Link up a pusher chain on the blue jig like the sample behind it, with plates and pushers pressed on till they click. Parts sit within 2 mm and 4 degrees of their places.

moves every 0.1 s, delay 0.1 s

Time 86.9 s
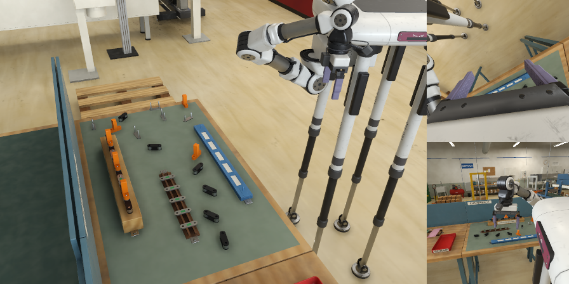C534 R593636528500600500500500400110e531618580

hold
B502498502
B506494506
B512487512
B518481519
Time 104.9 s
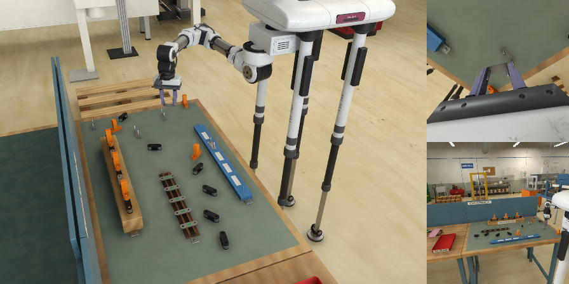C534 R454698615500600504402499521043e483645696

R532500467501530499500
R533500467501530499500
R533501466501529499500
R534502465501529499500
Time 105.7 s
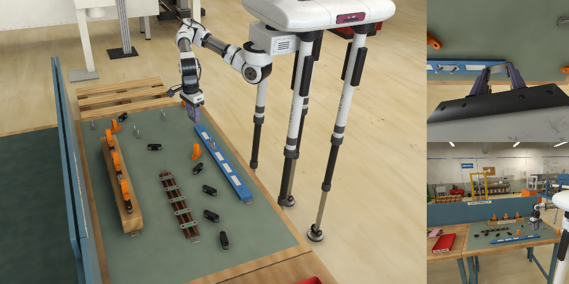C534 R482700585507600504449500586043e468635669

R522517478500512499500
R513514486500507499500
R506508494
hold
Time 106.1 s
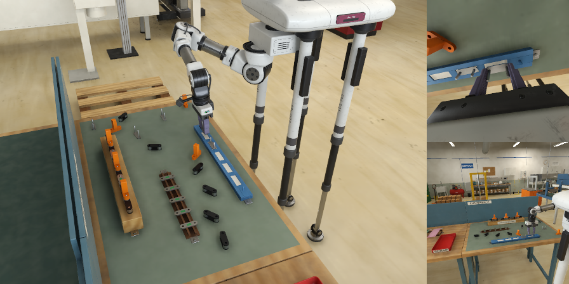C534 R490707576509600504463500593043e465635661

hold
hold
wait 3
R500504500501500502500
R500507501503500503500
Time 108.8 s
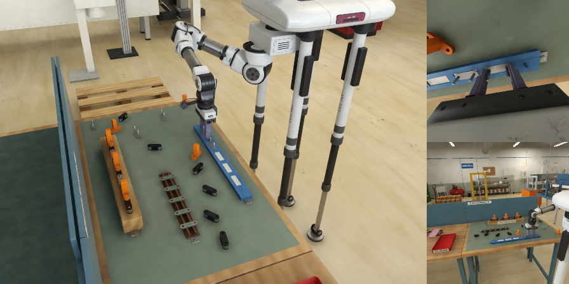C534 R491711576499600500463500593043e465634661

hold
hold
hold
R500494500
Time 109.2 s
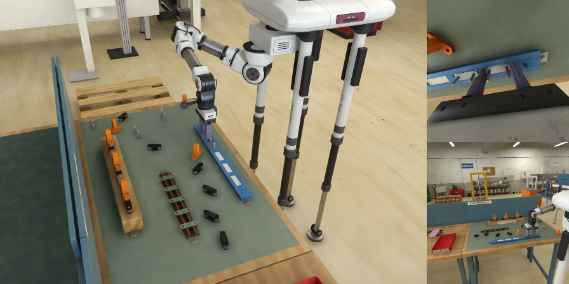C534 R491711576499600500463500593052e465634661

R500483500e501500504
R498469502e500507509
R496455504e503502512
R486455512e509496521
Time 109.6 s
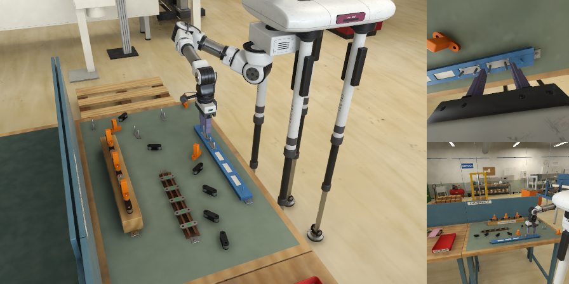C534 R490699577499600500463500593052e466635664

R473467524
R462485534500500499503
R456500537
R455510538501499500506
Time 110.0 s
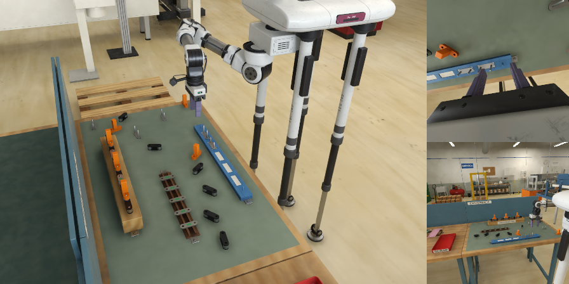C534 R476691589500600499463501593055e473638679

R455515538
R456516538
R456516538
R458516536
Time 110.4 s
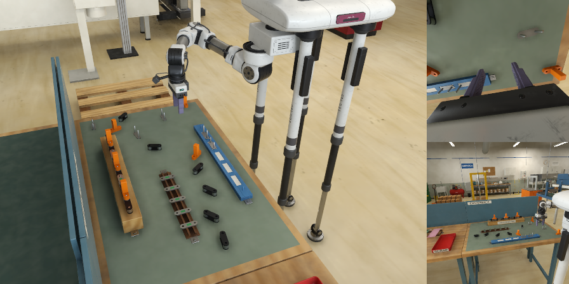C534 R458697605500600500462500593058e479645692

R462515533500499500500e511517517
R469511526e508513512
R477508519e505508507
R487505511e503504504
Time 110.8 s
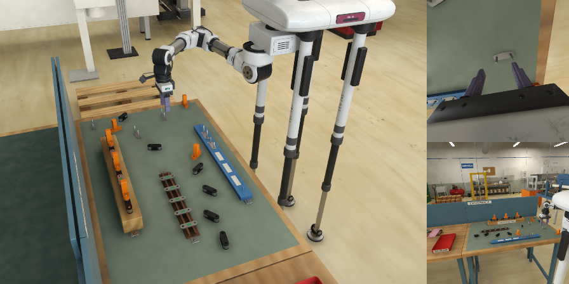C534 R445702617501600500461501592058e483651698

R495502505
hold
hold
hold
hold
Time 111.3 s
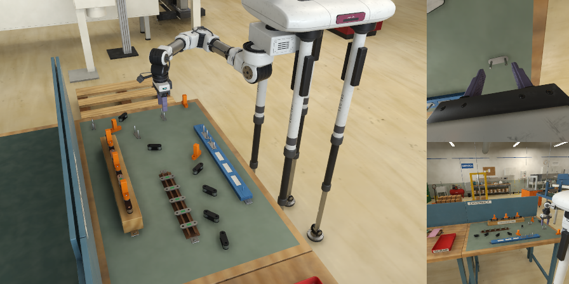C534 R443703618500600500461500592058e484651698

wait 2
R499508500
R499516500
R499521500
R499522500
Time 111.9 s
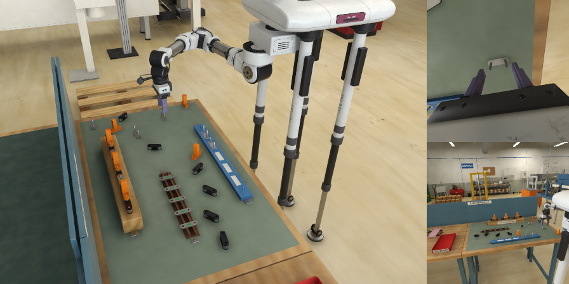C534 R443707618500600500461500592058e483654698

R500519500
R500514500
R500507500
R500503500
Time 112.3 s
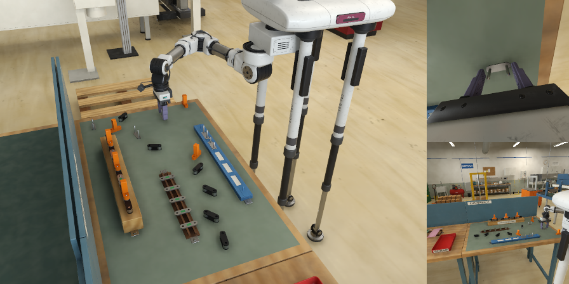C534 R443714618500600500461500592058e483657699

hold
R500500500500500500472
hold
hold
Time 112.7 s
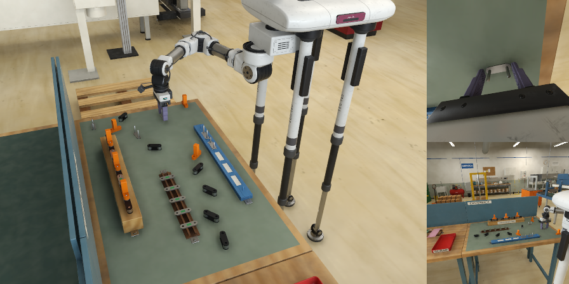C534 R443715618500600500461500592057e483657699

hold
hold
hold
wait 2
R505491494
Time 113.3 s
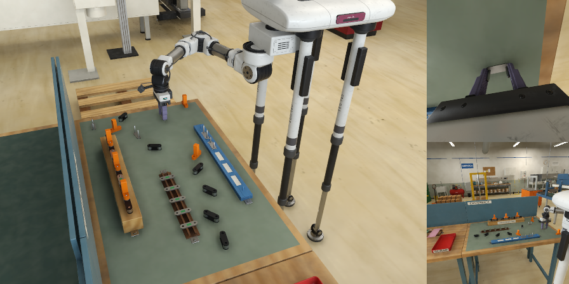C534 R443715618500600500461500592043e483657699

R511483487
R521478474
R530479463501500499500
R535482456
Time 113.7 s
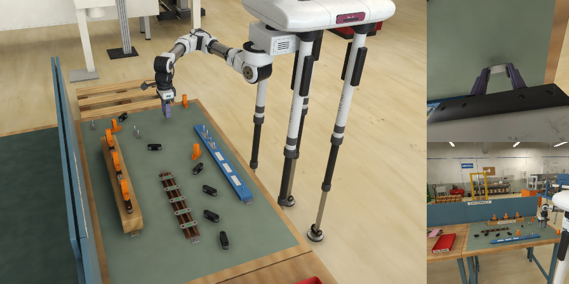C534 R451707608500600500461500592043e479651693

R537486454500500498500
R538489453500500498500e476492463
R539489453500501498500
R539489453501501498500
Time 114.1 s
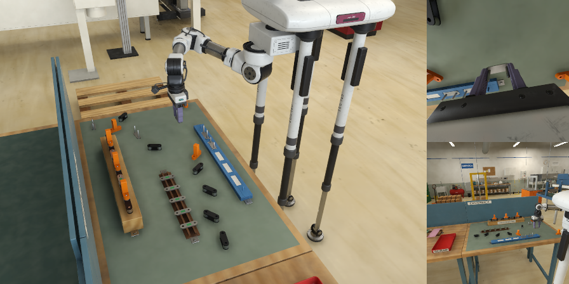C534 R466701589503600501462500592043e469646678

R538489453501500498500
R538489453500500498500
R539490454500501498500
R539490454500501498500
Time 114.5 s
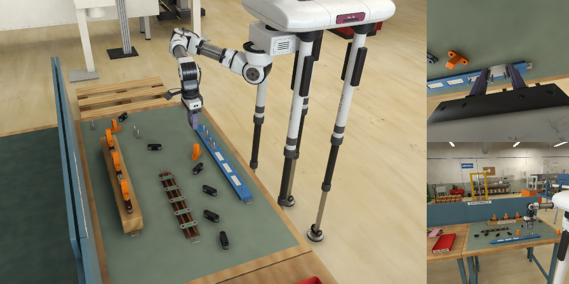C534 R480697571505600502462500593043e463641661

R538492453500500498500e493493442
R538498453500500498500
R537506455500501498500
R531518462
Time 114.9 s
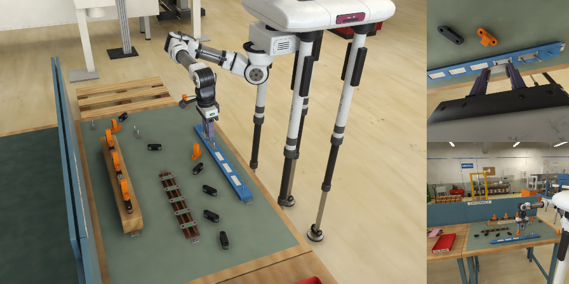C534 R496696552507600503463500593043e460637637

R522528472500500499500
R513529484
R507522492
R502512497
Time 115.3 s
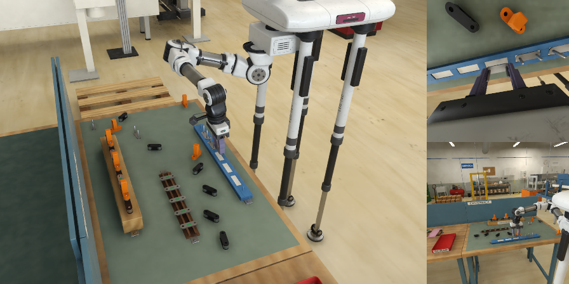C534 R504706541508600504463500593043e460640620

hold
hold
hold
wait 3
R500503501502500501500
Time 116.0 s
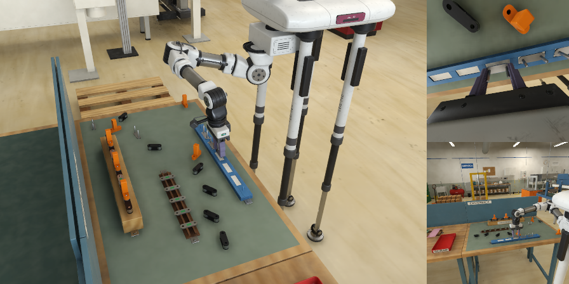C534 R504708541508600503463500593043e460642619

R499506501503500502500
R499506500
R499505500501500501500
R500504500
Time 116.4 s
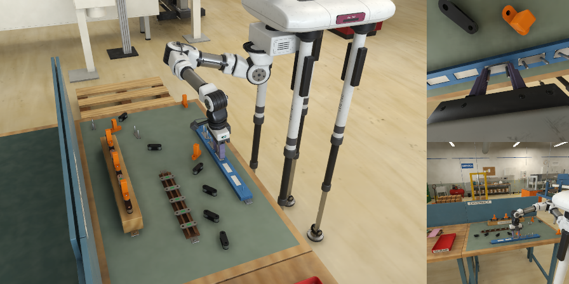C534 R504710541506600506463497593043e461641617

R500502499
R500501498
R499501498
R500501499498500502500
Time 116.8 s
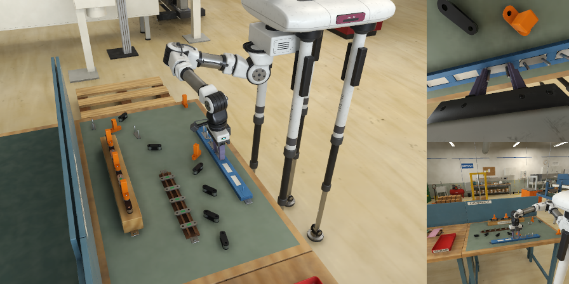C534 R504711541506600507463496593043e461642617

R500500499496500504500
R500501500495500505500
R500501501496500504500
R501501501497500502500
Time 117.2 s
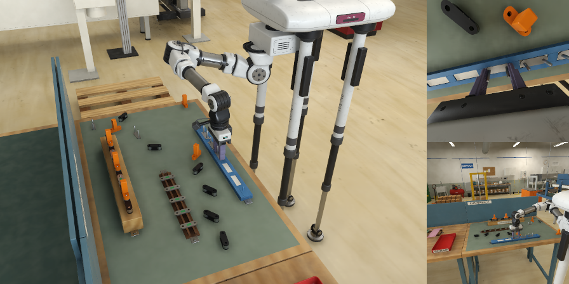C534 R504711541501600501463499593043e461640618

hold
R500500500
hold
hold
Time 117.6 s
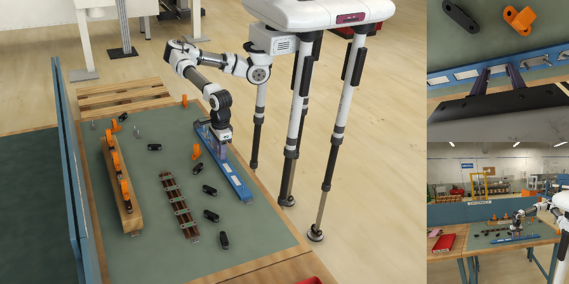C534 R504711541500600500463500593043e461640618

hold
hold
R500500500500500500510
R500500500500500500509
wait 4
R500494500
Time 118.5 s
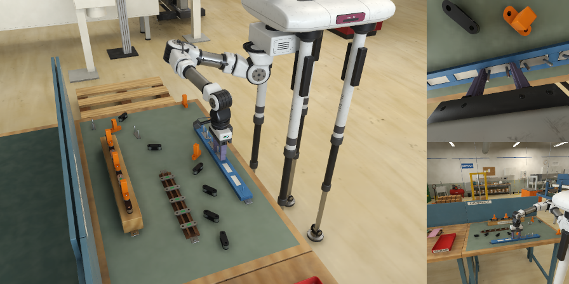C534 R504711541500600500463500593052e461640618

R500483501
R497467501e502488507
R494453502e504483510
R482452507500500501500e503482519
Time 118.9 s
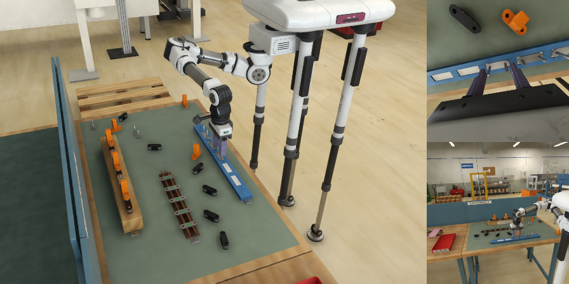C534 R503701541500600500463500593052e462635621

R466462515e501487531
R451478521500501502500e498497539
R444493523499501503500
R442502524499501503500
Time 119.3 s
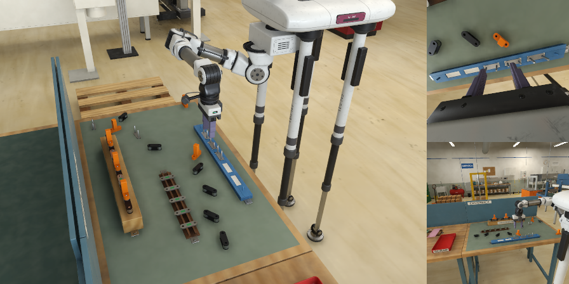C534 R488688548498600499464500593052e462633636

R442505524499501503500
R442505524499501503503
R442506524499501504500
R441506523499501504500
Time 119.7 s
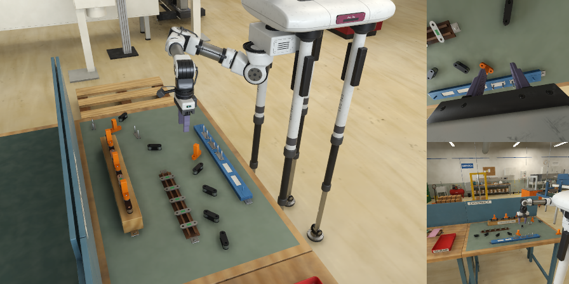C534 R464690558494600497465500594052e462637651

R442505523499501505500
R442505524498501505500
R442506524498501504500
R442506524499501504503
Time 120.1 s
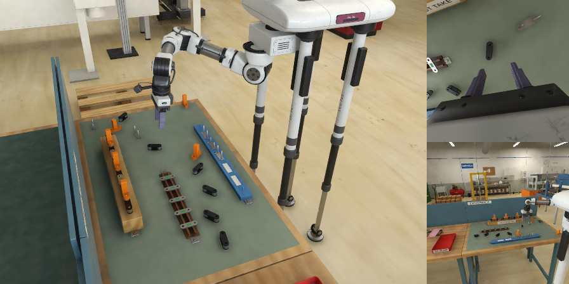C534 R443692567488599496466500594055e463639658

R442506523499501505500
R442505523499501505500
R442505524498501504500
R442506524498501504500
